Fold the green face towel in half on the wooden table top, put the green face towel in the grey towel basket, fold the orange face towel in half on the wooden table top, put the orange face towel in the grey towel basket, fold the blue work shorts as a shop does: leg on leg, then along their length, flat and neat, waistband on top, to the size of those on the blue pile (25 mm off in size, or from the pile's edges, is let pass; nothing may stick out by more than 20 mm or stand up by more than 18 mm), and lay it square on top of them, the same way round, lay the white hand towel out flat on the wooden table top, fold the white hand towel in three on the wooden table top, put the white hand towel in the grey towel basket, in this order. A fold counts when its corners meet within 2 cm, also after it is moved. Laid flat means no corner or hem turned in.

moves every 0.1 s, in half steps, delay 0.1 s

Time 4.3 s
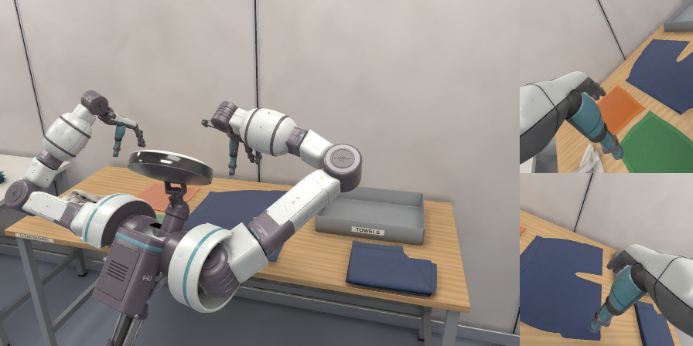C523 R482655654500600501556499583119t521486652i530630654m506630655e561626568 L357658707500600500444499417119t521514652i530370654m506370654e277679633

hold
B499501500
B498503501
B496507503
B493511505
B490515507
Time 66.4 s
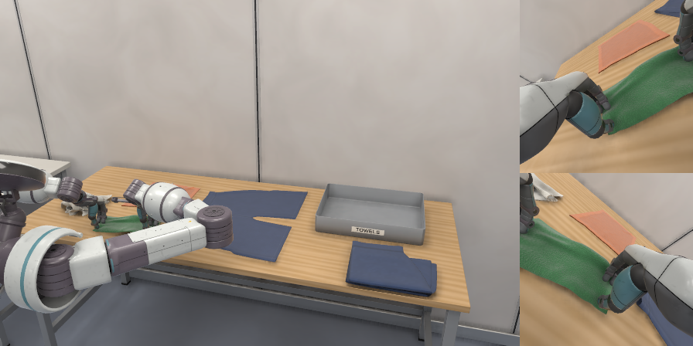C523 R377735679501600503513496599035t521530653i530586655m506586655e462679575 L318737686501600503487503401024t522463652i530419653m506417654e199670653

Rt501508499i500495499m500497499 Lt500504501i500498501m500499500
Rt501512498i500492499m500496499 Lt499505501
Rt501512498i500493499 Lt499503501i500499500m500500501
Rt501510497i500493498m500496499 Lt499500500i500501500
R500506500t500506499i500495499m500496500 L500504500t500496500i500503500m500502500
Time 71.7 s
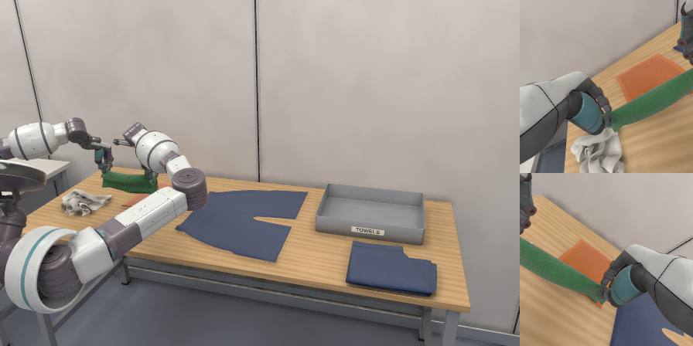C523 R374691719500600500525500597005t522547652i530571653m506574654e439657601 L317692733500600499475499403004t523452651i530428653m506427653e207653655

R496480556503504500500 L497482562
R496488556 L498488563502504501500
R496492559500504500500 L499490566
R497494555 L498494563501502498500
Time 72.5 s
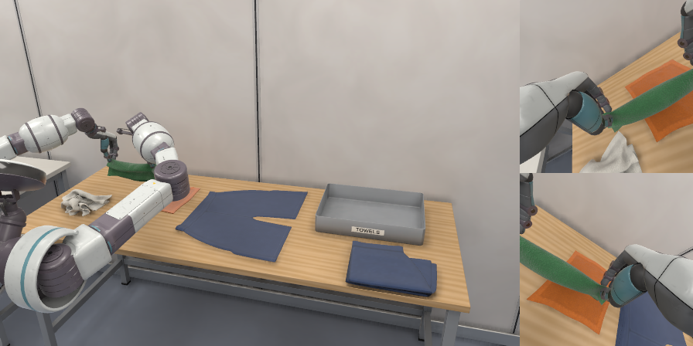C523 R373687740500600499529501596005t522547652i530571653m506574654e421654615 L316688757500600499471499404004t523452651i530428653m506427653e220653660

hold
hold
hold
R502500501 L500500500500502500500
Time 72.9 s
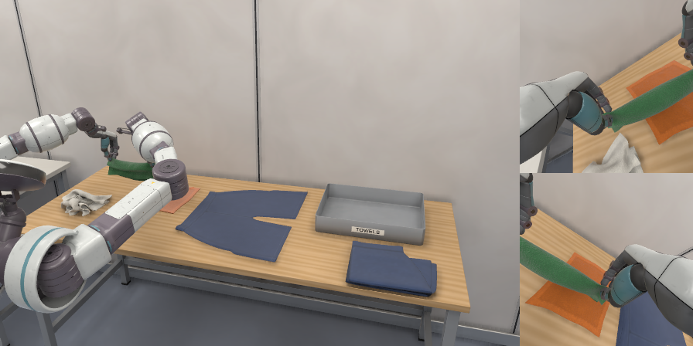C523 R372686741500600500530500596005t522547652i530571653m506574654e420654615 L316687758500600500471500404004t523452651i530428653m506427653e221653660

hold
hold
hold
hold
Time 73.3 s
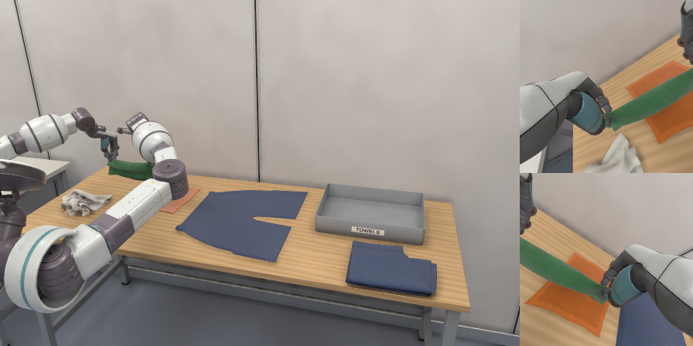C523 R373686741500600500530500596005t522547652i530571653m506574654e420654615 L316688758500600500470500405004t523452651i530428653m506427653e221654660

hold
hold
hold
hold
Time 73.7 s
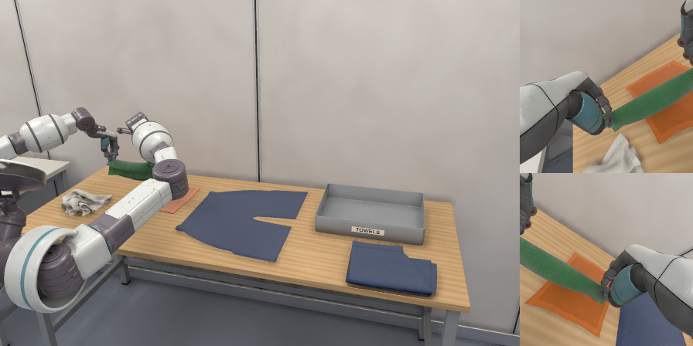C523 R373686741500600500530500596005t522547652i530571653m506574654e420654615 L316688758500600500470500405004t523452651i530428653m506427653e221654660

hold
hold
hold
hold
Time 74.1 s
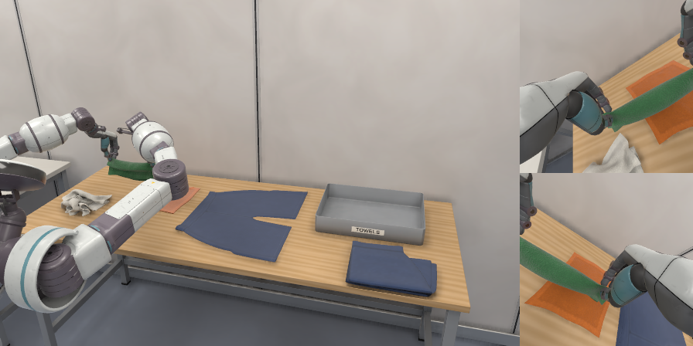C523 R373686741500600500530500596005t522547652i530571653m506574654e420654615 L316688758500600500470500405004t523452651i530428653m506427653e221654660

hold
hold
hold
hold
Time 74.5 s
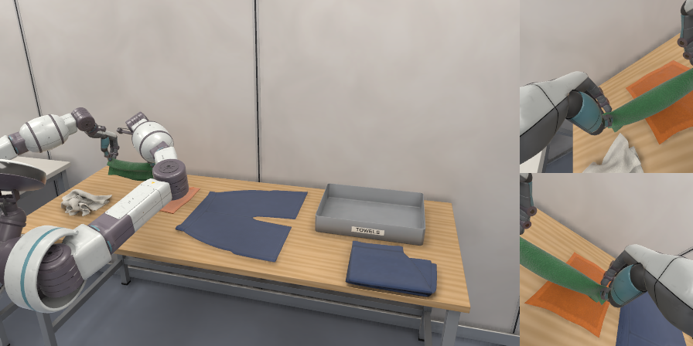C523 R373686741500600500530500596005t522547652i530571653m506574654e420654615 L316687758500600500470500405004t523452651i530428653m506427653e221654660

hold
hold
hold
hold
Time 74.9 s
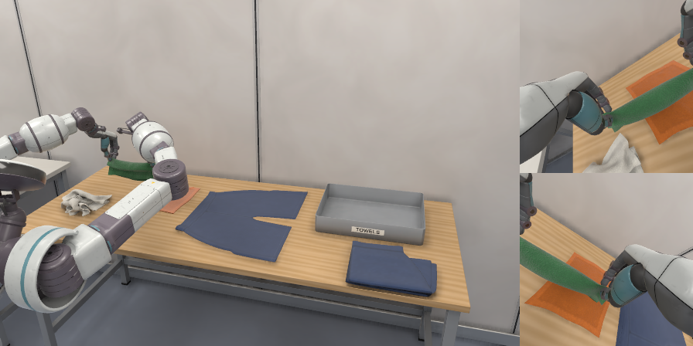C523 R373686741500600500530500596005t522547652i530571653m506574654e420654615 L316688758500600500470500405004t523452651i530428653m506427653e221654660

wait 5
B500499500
B501497500
B501496500
B501495500
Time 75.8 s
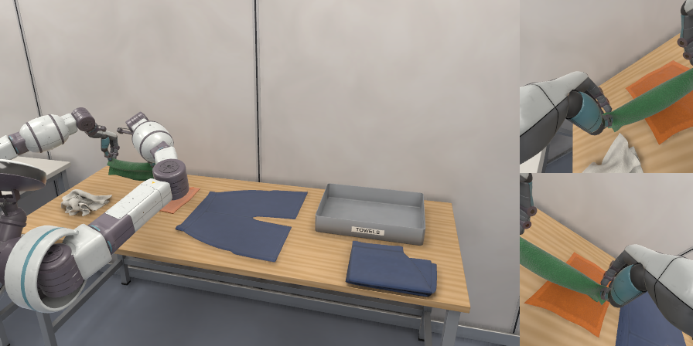C523 R373686741500600500530500596005t522547652i530571653m506574654e420654615 L317687758500600500470500405004t523452651i530428653m506427653e222654660

B501493500
B502491500
B503490500
B503489500
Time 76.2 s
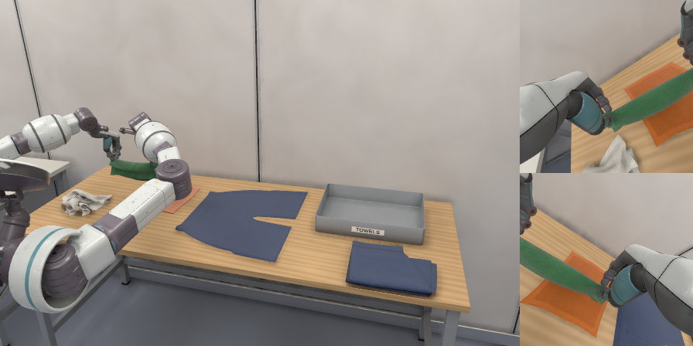C523 R376686740500600500530500596005t522547652i530571653m506574654e423654615 L320687758500600500470500405004t523452651i530428653m506427653e224654660

B503488500
B503486500
B503485500
B503484500
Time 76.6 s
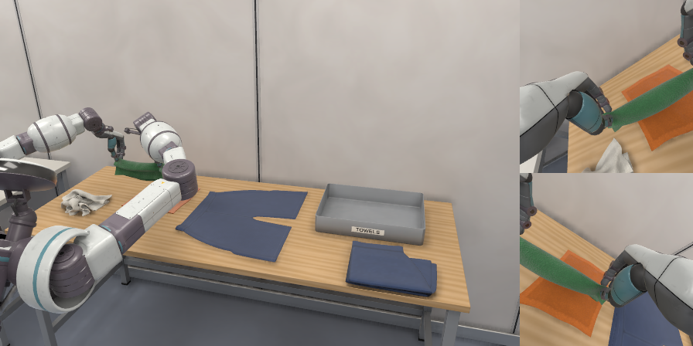C523 R382686740500600500530500596005t522547652i530571653m506574654e428654615 L325688758500600500470500405004t523452651i530428653m506427653e230654659

B504482500
B505481500
B505479500
B505478500
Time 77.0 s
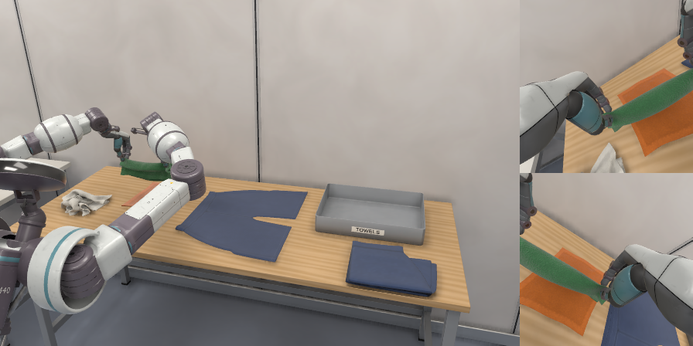C523 R390686739500600500530500596005t522547652i530571653m506574654e436654614 L333687757500600500470500405004t523452651i530428653m506427653e237654659

B505477500
B505476500
B506475500
B506473500
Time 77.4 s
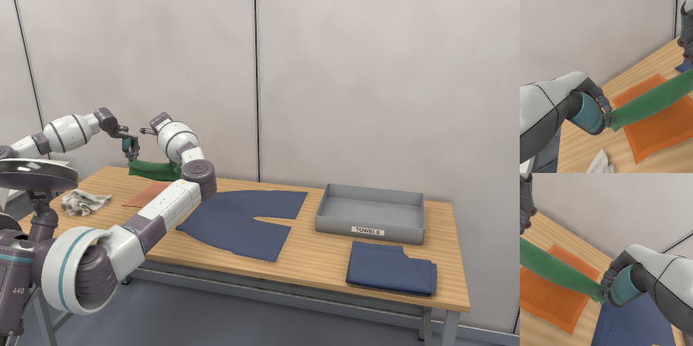C523 R399686739500600500530500595005t522547652i530571653m506574654e445654613 L343687756500600500470500405004t523452651i530428653m506427653e247654658

B506472499
B506471499
L501498498 B507471500
B507469500
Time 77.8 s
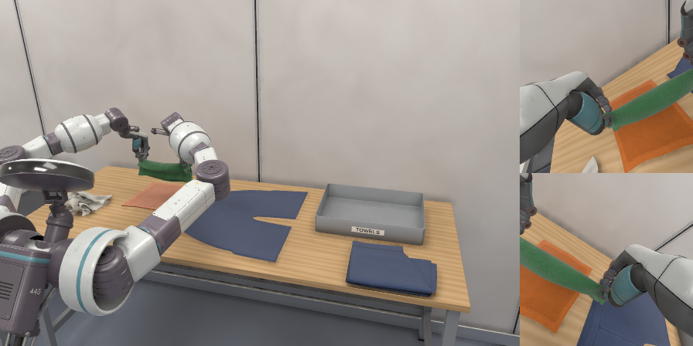C523 R412686737500600500530500595005t522547652i530571653m506574654e457654612 L355687755500600500470500405004t523452651i530428653m506427653e259654657

B508468500
B508467500
B508466500
B508465500
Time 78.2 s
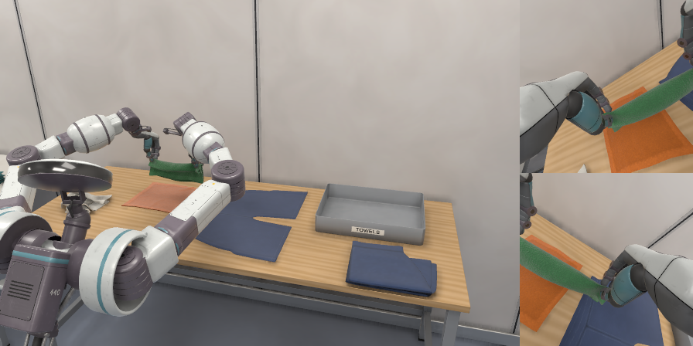C523 R426686737500600500530500595005t522547652i530571653m506574654e471654611 L369687754500600500470500405004t523452651i530428653m506427653e272653656

B508465500
B508464500
B508463500
B508462500
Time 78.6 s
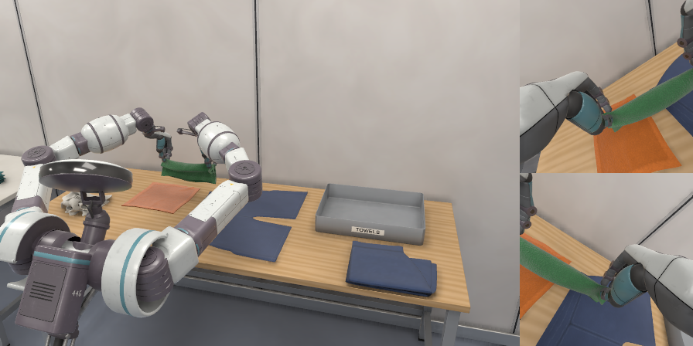C523 R441686735500600500530500595005t522547652i530571653m506574654e486654610 L384687753500600500470500405004t523452651i530428653m506427653e287653655

B509462500
B509461500
B509460500
B509460500
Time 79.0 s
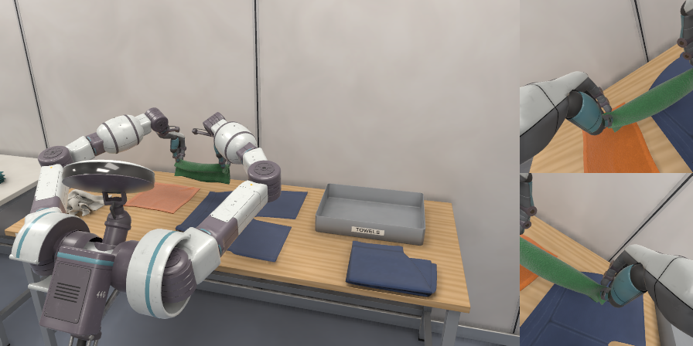C523 R457686734500600500530500595005t522547652i530571653m506574654e502654609 L401687751500600500470500405004t523452651i530428653m506427653e303653653

B509459499
B510459499
B510458500
B510458500
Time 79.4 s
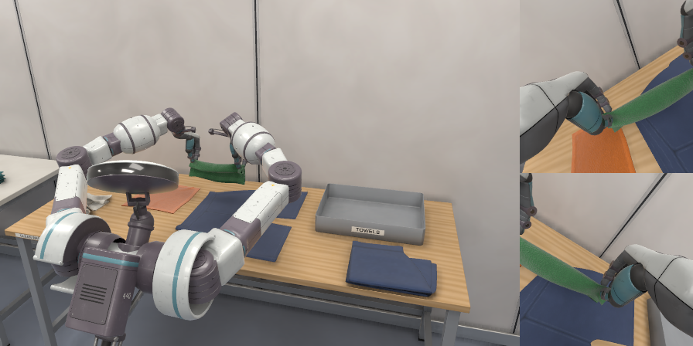C523 R475686732500600500530500595005t522547652i530571653m506574654e520654607 L419687750500600500470500405004t523452651i530428653m506427653e321654652

B509457500
B509457500
B510457500
B510457500
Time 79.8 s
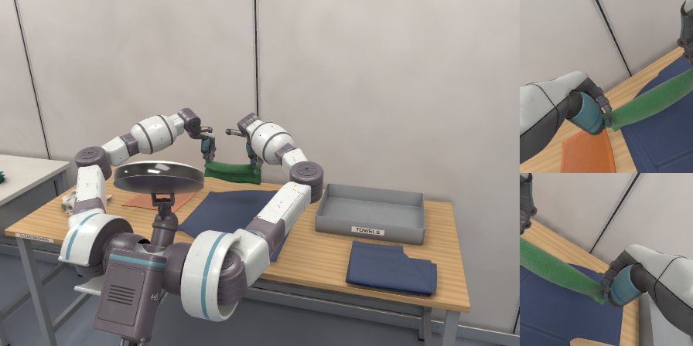C523 R493686731500600500530500595005t522547652i530571653m506574654e538654605 L437687748500600500470500405004t523452651i530428653m506427653e339654650

B510457500
B510457500
B510457500
B510457500
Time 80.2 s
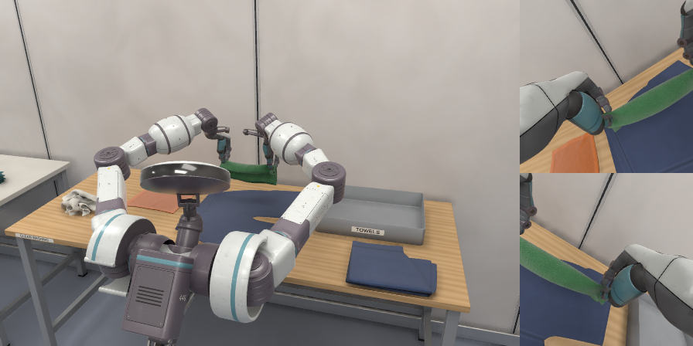C523 R512686729500600500530500595005t522547652i530571653m506574654e556654604 L455688747500600500470500405004t523452651i530428653m506427653e358654649

B510457500
B510457499
B510457500
B510457500
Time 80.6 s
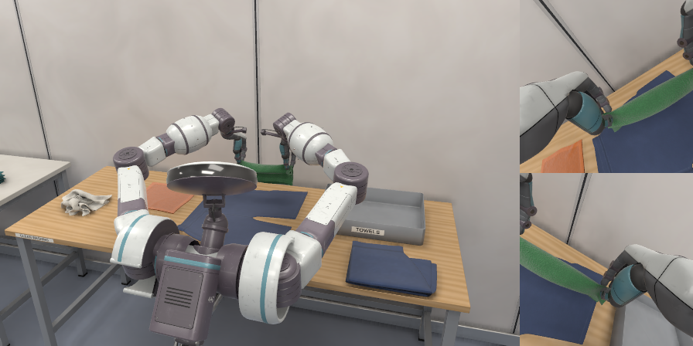C523 R530686728500600500530500595005t522547652i530571653m506574654e575654602 L474687745500600500470500405004t523452651i530428653m506427653e376653648

B509457500
B509457499
B509458500
B510458500
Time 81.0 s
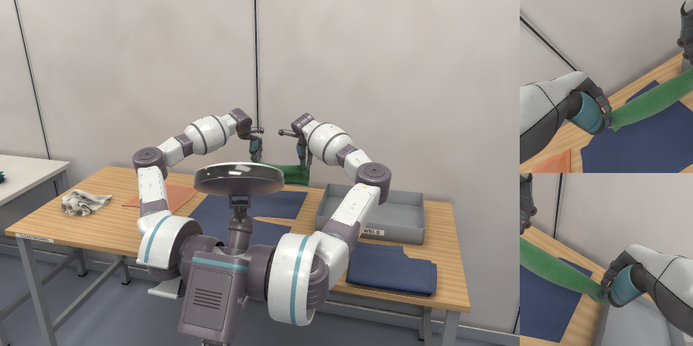C523 R546686726500600500530500595005t522547652i530571653m506574654e593654601 L490688744500600500470500405004t523452651i530428653m506427653e394654646

B510459500
B509459500
B509460500
B509460500
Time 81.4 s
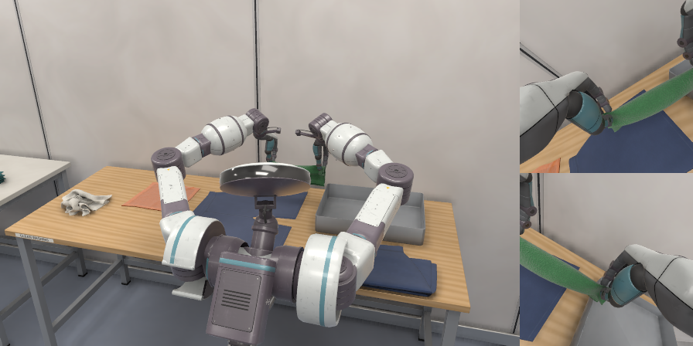C523 R566687725500600500530500595005t522547652i530571653m506574654e611654599 L510688742500600500470500405004t523452651i530428653m506427653e412653645

B509461500
B509462500
B509463500
B508463500
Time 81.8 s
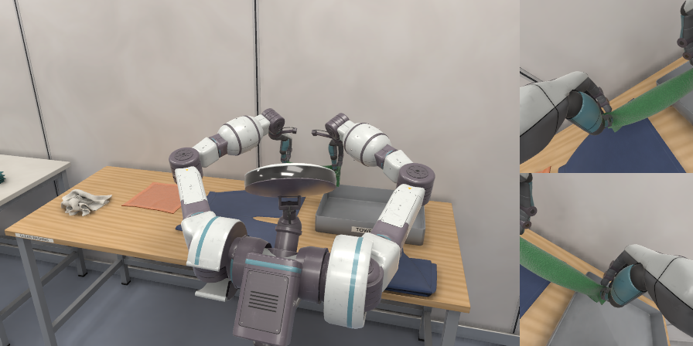C523 R583686723500600500530500595005t522547652i530571653m506574654e627654598 L526687741500600500470500405004t523452651i530428653m506427653e429653643

B508464500
B508465499
B508465499
B508466500
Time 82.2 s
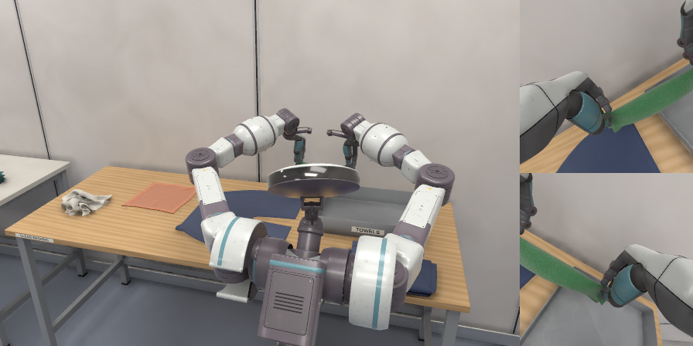C523 R598686722500600500530500595005t522547652i530571653m506574654e643654596 L542687740500600500470500405004t523452651i530428653m506427653e444653642

B507467500
B507469500
B507470500
B507470500
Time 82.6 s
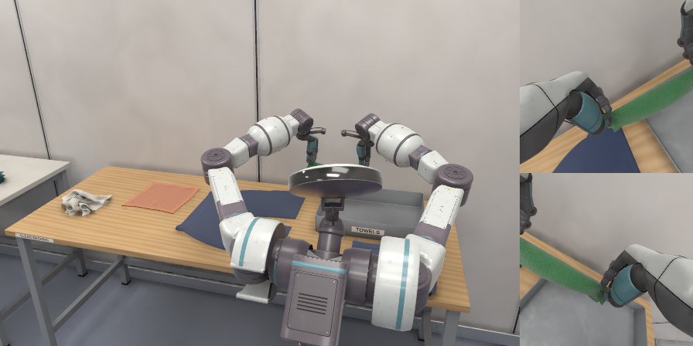C523 R612686721500600500530500595005t522547652i530571653m506574654e657654595 L556687738500600500470500405004t523452651i530428653m506427653e459654641

B506471500
B506472500
B506474500
B506475500
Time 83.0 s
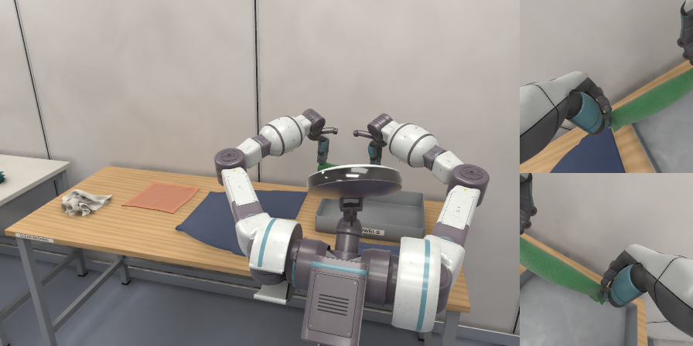C523 R625686720500600500530500595005t522547652i530571653m506574654e669654594 L568687737500600500470500405004t523452651i530428653m506427653e471654640

B506476500
B505477500
B505479500
B505480500
